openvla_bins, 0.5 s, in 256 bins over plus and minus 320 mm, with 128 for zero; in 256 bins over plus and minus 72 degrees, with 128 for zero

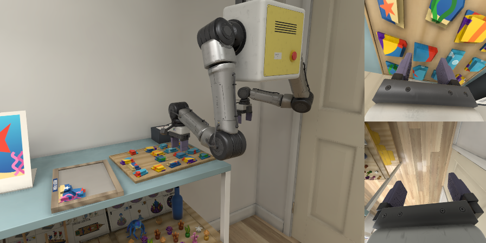R 389 -9 1531, 2 97 23, 77 -16 62, 94. L -13 117 1132, 2 97 23, -62 -17 77, 56. Base. Camera 1287, -2 -97 -23

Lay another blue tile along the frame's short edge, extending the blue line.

128 128 128 128 128 128 255 128 131 129 128 128 128 153 128 128 128
